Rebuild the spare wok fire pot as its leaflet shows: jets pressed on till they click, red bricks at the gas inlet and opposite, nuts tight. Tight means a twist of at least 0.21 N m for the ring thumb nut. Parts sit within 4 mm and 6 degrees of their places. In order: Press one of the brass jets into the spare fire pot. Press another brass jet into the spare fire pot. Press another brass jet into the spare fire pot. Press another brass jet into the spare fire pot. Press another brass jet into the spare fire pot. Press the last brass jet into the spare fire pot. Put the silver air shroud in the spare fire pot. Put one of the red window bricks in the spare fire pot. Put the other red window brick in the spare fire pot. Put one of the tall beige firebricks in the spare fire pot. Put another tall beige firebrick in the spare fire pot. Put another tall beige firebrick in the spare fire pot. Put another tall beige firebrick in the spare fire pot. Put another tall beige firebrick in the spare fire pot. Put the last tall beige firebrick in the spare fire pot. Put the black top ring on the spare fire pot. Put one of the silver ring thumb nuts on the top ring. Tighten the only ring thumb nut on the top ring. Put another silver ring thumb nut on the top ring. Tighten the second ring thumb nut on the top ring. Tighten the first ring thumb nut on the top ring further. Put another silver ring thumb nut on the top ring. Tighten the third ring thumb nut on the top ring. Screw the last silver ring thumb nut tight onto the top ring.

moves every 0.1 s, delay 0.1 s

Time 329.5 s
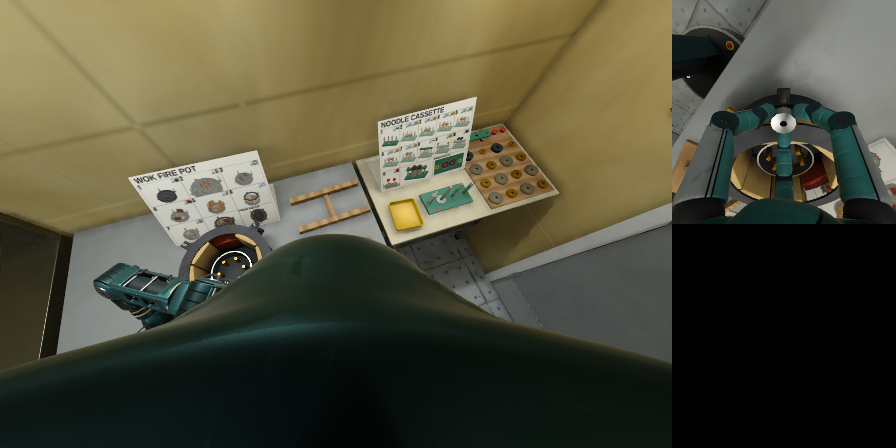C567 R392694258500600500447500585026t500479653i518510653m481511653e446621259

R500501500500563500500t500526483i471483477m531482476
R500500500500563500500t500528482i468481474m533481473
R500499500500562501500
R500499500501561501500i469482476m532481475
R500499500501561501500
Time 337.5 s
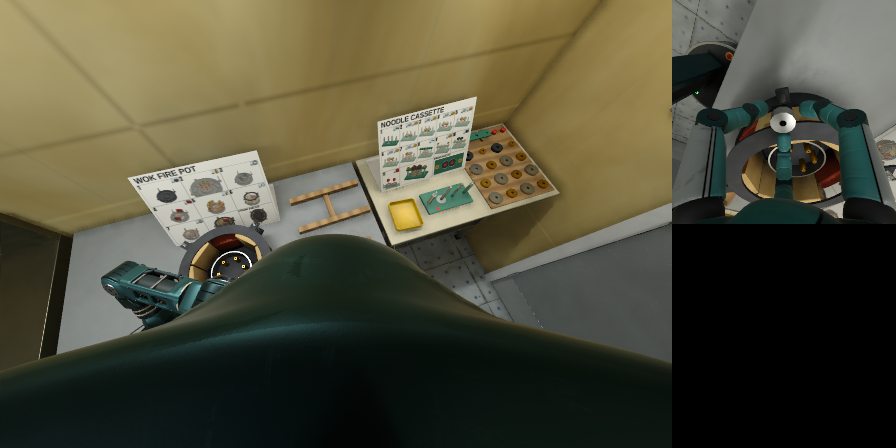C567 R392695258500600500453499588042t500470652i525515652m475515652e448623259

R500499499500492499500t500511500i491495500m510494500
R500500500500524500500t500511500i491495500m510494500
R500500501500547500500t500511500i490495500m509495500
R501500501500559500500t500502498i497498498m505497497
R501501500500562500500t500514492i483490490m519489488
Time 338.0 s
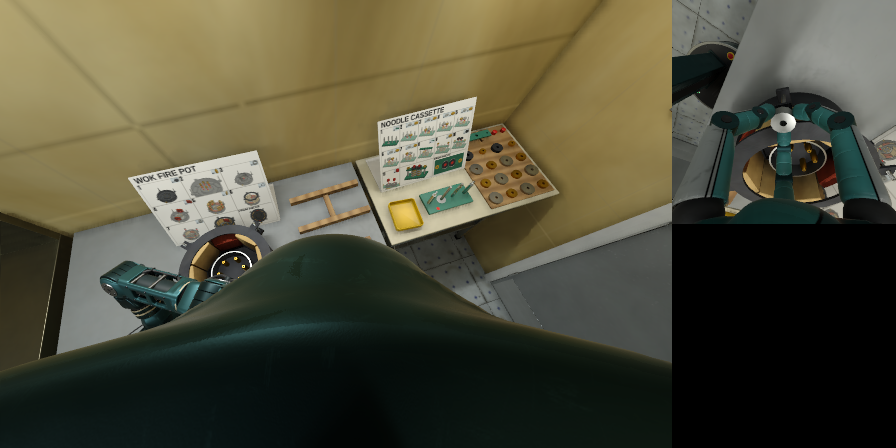C567 R391694258501600500473500596024t500479654i518510653m482510654e447622259

R501501500500563501500t500525484i471483478m531482476
R500500499500563501500t500529482i468481474m534480472
R500500499500563501500i469482475m533481473
R500499499500561501500i469482476
R500499499501560501500t500528484
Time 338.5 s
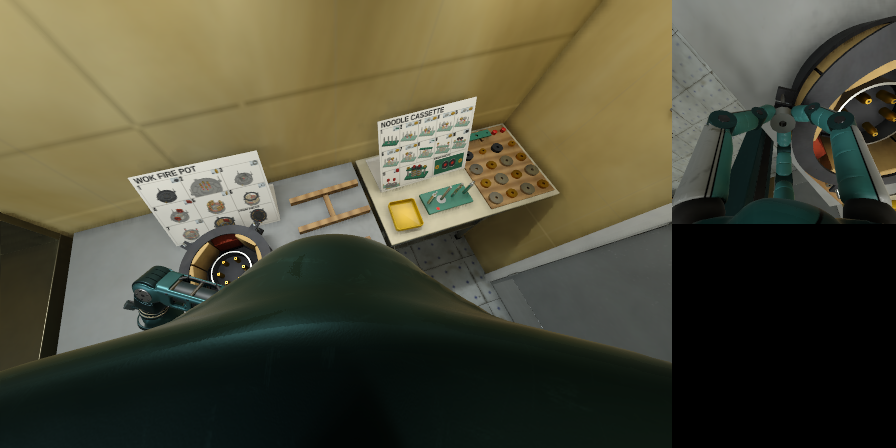C567 R392695258501600500574499567021t500480651i516509651m484509651e466636255

R499499499501558501500t500527485i471483478m531482476
R499499500501539501500t500513494i485491492m516490491
R499499500501512501500t500499500i499500500m501500500
R499499500501483501500t500499500i501500500m499500500
R499500501500460500500t500499500i501500500m499501500
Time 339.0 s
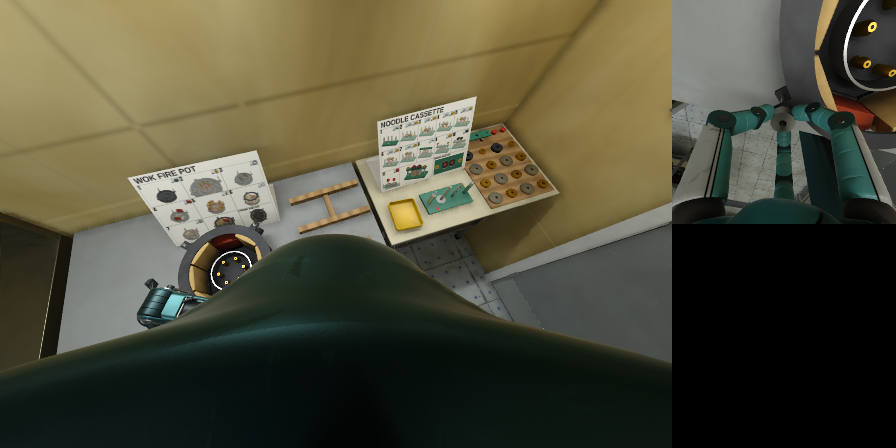C567 R392695258500600500599500512024t500478652i517510652m483510652e474640250

R499500501500447500500t500499499i501500499m499501499
R499500500500441500500t500497499i502501499m498501499
R499500500500439500500t500493500i506504500m492505500
R499499500500438500500t500493501m491505500
R500500501499439499500t500497501i505503501m494504501
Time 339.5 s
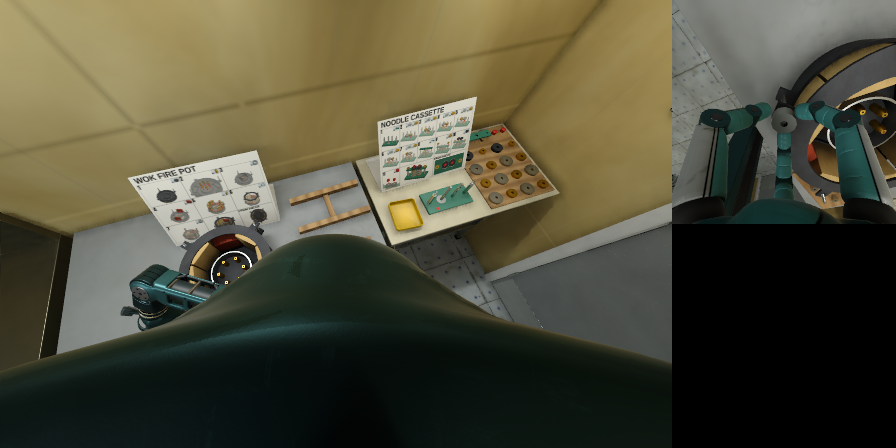C567 R392695258500600501546499589036t500472652i522513651m478513652e465635255

R500500501499438499500m498501501
R500500500500438499500
R500499499500438500500
R501499499500452499500t500504501i497498501m504497500
R501499499500480499500t500510500i492495500m509495499
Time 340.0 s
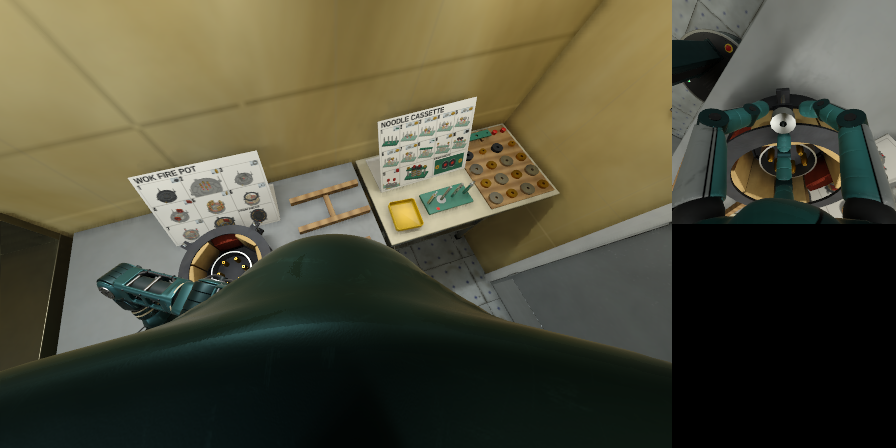C567 R392695258500600500442500581042t500471652i525515652m474515653e445620259

R500500500500512500500t500512500i490494500m511494500
R500500501501539500500t500512500i489494500m511494500
R501500502500555500500t500506497i493496496m508496496
R501500502500562500500t500517489i480489486m521488485
R501501501500563500500t500527481i469482474m532481473
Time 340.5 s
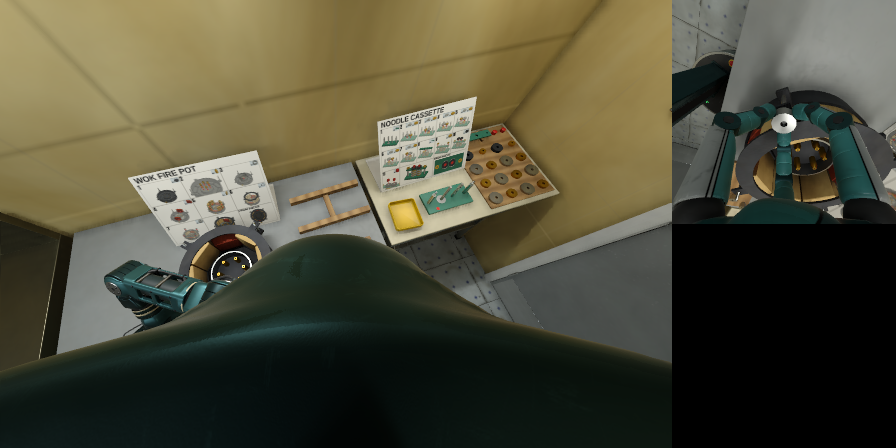C567 R391695258500600500485500599024t500480653i517510653m482510653e449624259

R501499501500563500500t500528482i468481475m533481474
R502498501500562501500m533481474
R502498500500562501500
R502498500501561501500
R502498500501559501500
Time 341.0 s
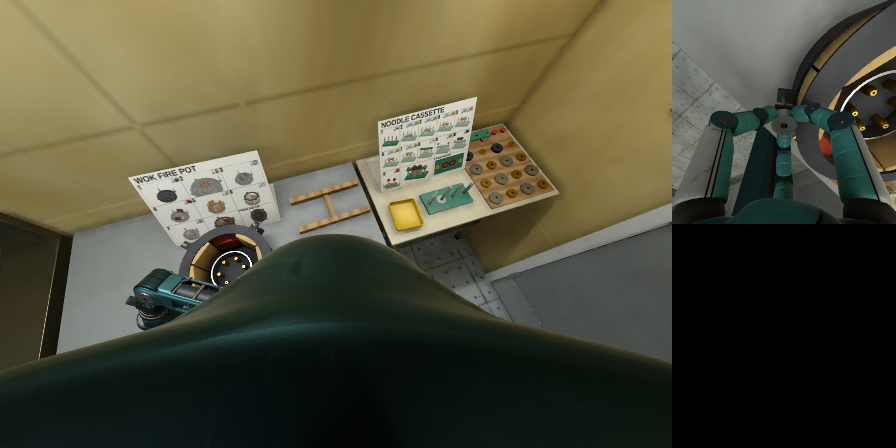C567 R392695258502600499582499557021t500481651i516509651m483510652e469637254

R502498499501551502500
R501498499500530502500
hold
hold
R501498499501495500500t500524486i472484479m531482477
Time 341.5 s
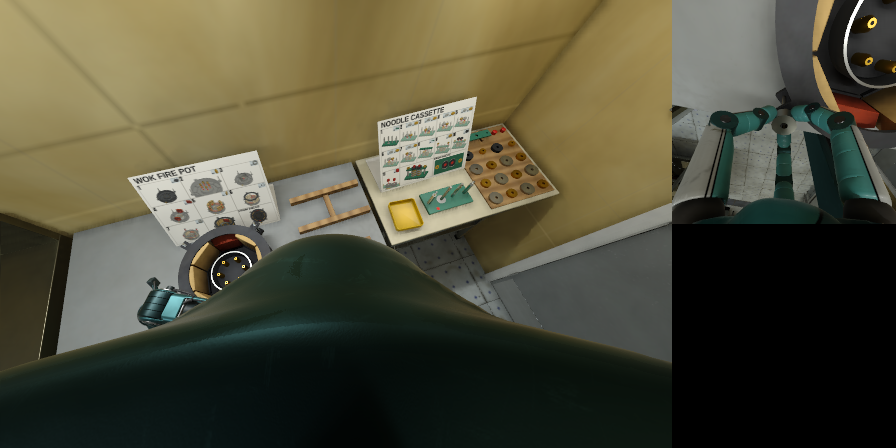C567 R392695258500600499600500503021t500482651i516509651m483510652e475640249

R501498499501487500500t500511495i486492493m515491492
R501498499501470500500t500499500i500500501m500500501
R502498500500454500500i501500500m499500500
R501499500500444500500t500499499i501500499m499501499
R501500500500440500500t500500499i501501499m499501499
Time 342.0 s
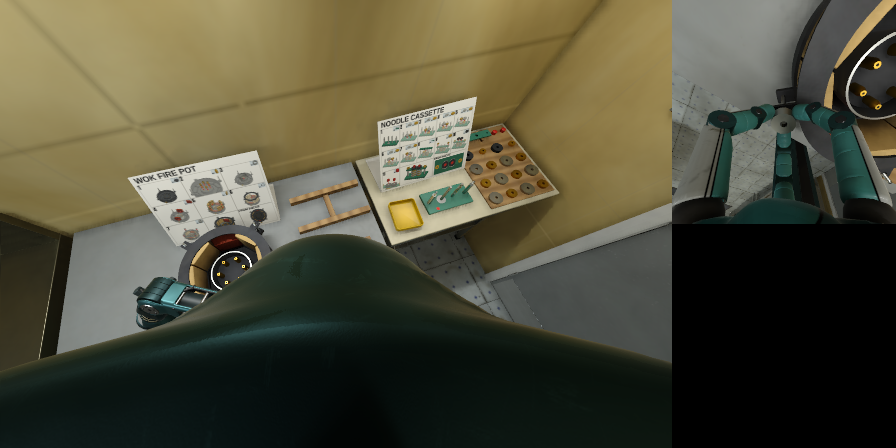C567 R392695258501600500587500550026t500478652i518510652m481511652e472639252

R500500500499438500500t500498499i503501499m497502500
R499499501499438500500t500493500i507504500m494504500
R499499500499438500500t500491501i507504501m494503501
R499500500500439499500t500495501
R499500500500438499500i502501501
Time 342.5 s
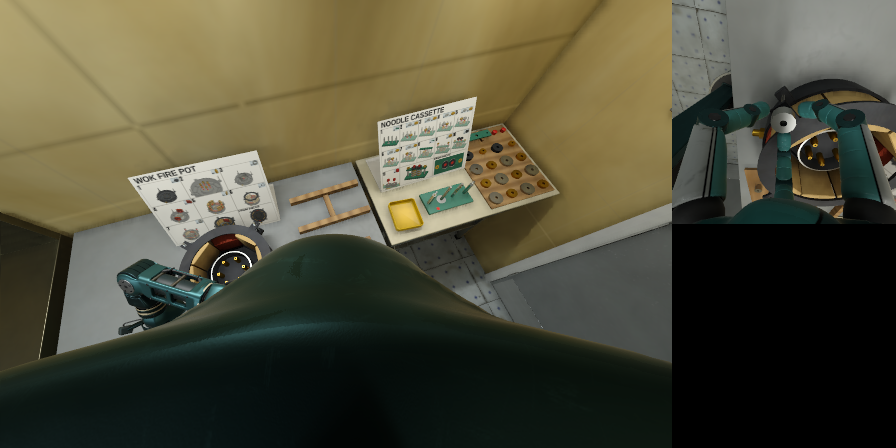C567 R392695258500600500494500600041t500470652i525514652m475514652e456629258

R500499500500441500500i500500501m501499500
R500498499500463500500t500506500i494497500m506496500
R500499499500492499500t500511500i490494500m510494500
R500500500500524499500t500511500i489494500m510494500
R500500501500547500500t500511500i490494500
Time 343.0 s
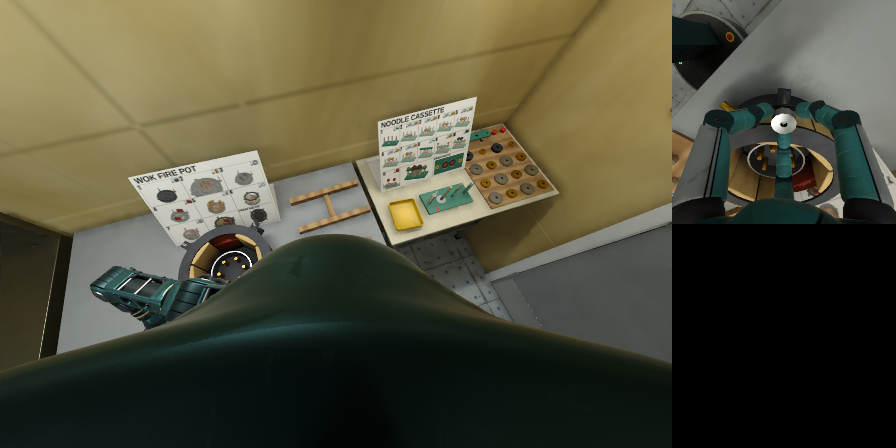C567 R392695258501600500439500579028t500478652i520511653m481511653e442617258

R501500501500559501500t500506496i492496495m510494494
R501500501500562500500t500516490i480488485m523487484
R501501501500563500500t500526482i468482473m534480472
R501499500500563501500t500527483i468481473
R501498500500562501500t500526484i469482475
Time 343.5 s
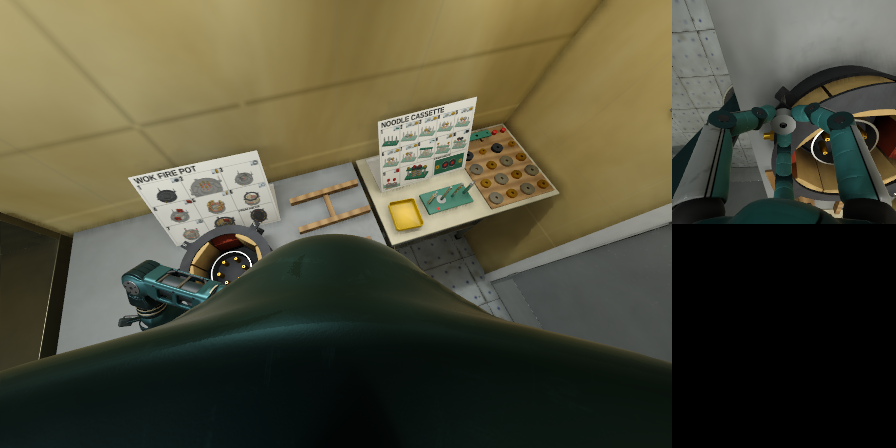C567 R392695258502600500538499593022t500480651i516509651m483510652e459631257

R502498500500562501500t500525485i469482476m534480473
R501498500501560501500
R501498499501556501500
R501498499501540502500t500513494i483490490m519489489
R501498499501514502500t500499500i499500500m501500500
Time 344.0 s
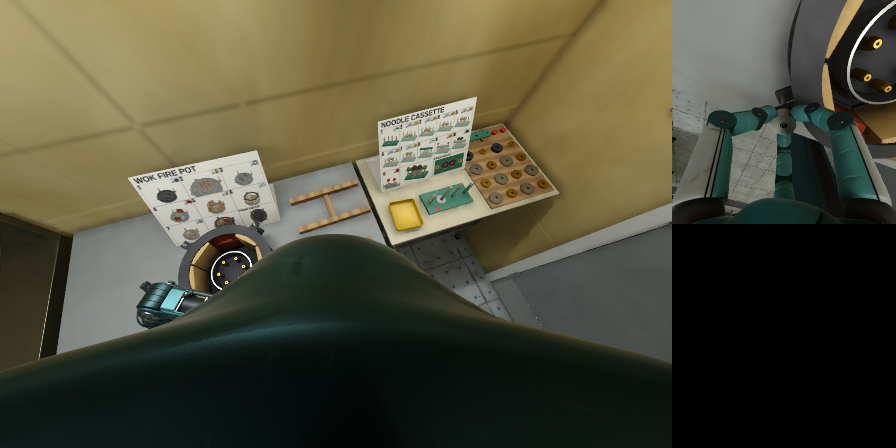C567 R392695258501600499599499515021t500481651i516509651m483510652e473639251

R501498500501486501500i501500500m499500500
R501499500500463500500t500499500i501500500m499501500
R500500500500448500500t500499499i501500499m499501499
R500500500500441500500t500499499i502501499m498501499
R499499501500439500500t500493500i507504500m493504500
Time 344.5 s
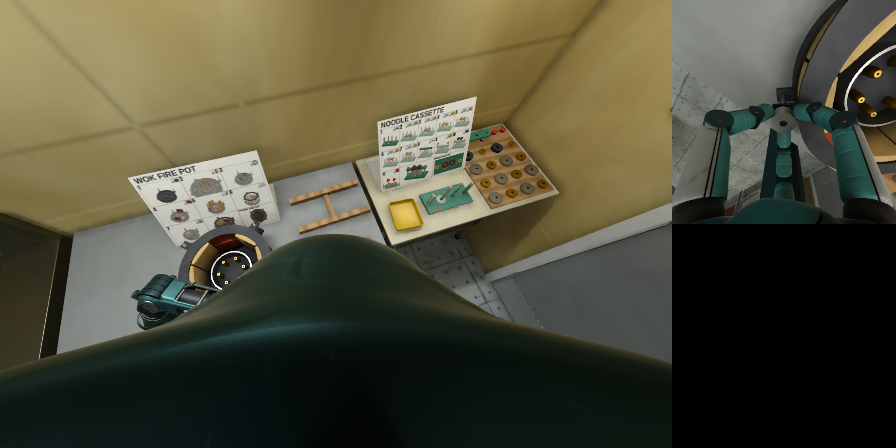C567 R392695258501600500581499559028t500477651i519511652m481511652e471638252

R499499501499438500500t500493501i508505500
R499500501499439500500i506504501
R499500500500439500500t500499501i502501501
R499499500500439500500
R499499500500438499500
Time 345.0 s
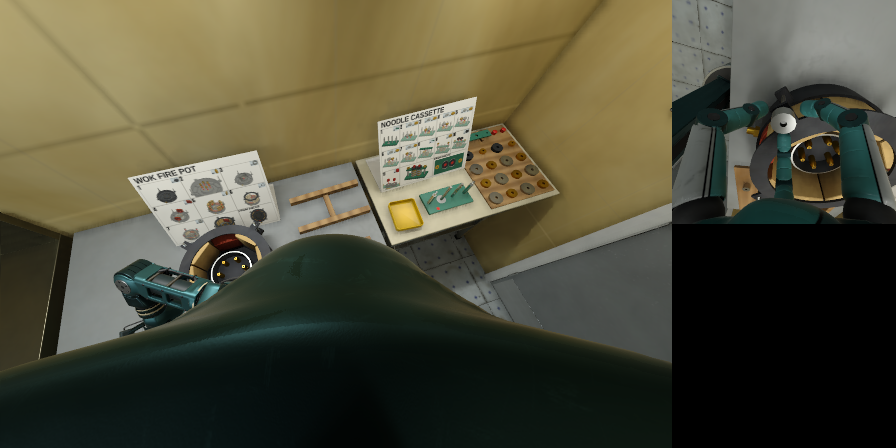C567 R392695258500600501484499599043t500470652i526515652m474515652e454628258

R500499499500449499500t500503500i497498500m504498500
R501499499500477499500t500509500i492495500m508495500
R501500500500509500500t500512500i490494500m510494500
R500500501500537500500t500512500i489494500m510494500
R501500501500554500500t500502499i496498498m504497498
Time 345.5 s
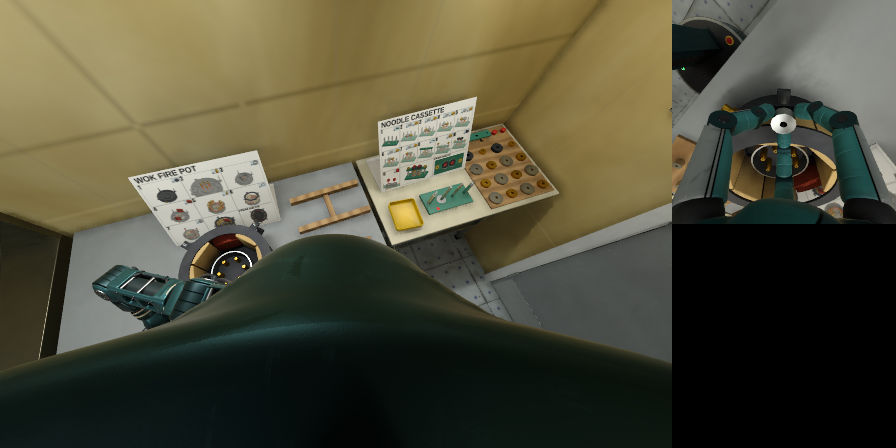C567 R392695258500600500446500584026t500479653i518511653m481511653e443618259

R501500501500561500500t500513492i483490489m519489488
R500501500500562500500t500524484i471483477m530482476
R500500500500563500500t500529482i467481473m533481473
R500499500500563501500t500528483i468481475m532481474
R500499500501562501500i469482476m532481475
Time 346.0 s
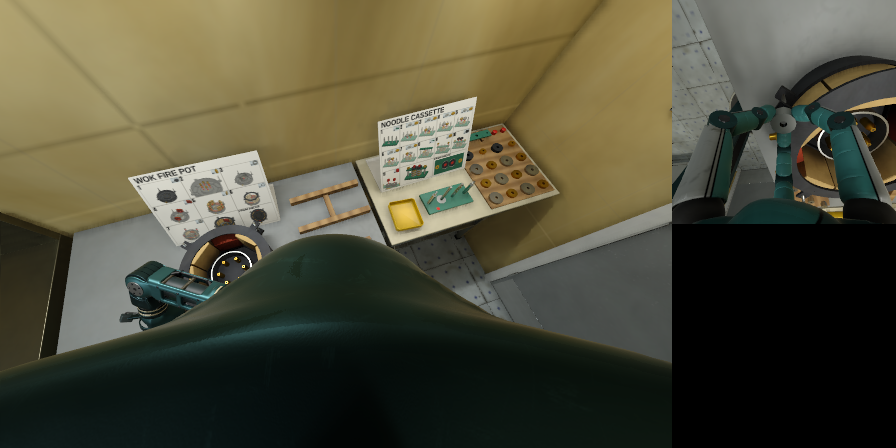C567 R392695258502600500549499587022t500480651i516509651m484509651e461633257

R500499500501560501500
R500499500500557501500
R499499500500551501500
R499498500500533501500
hold
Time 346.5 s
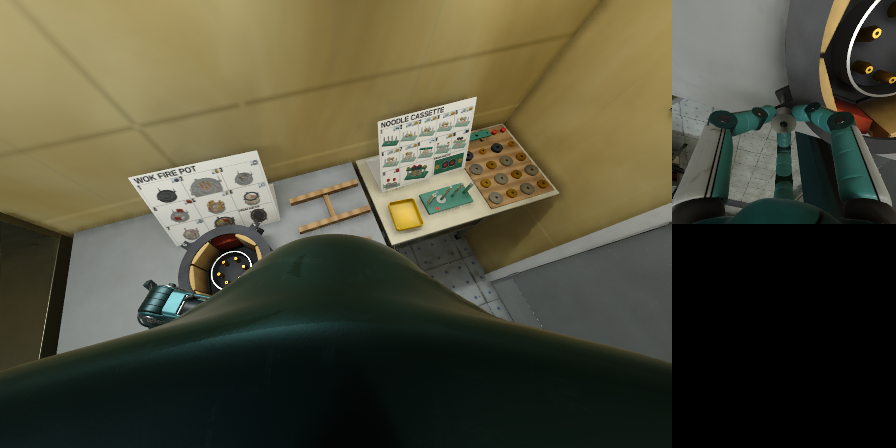C567 R392695258501600499600499508022t500481651i516510651m484509651e474640250

Rt500525486i471482479m529482478
Rt500526485i470482478m530482477
Rt500527484i469481476m532481475
Ri469481476m532481475
Rt500521489i475485483m525485483
R499498501500495500500t500507497i491494496m509494496
R500498501500486500500t500499500i501500500m499500500
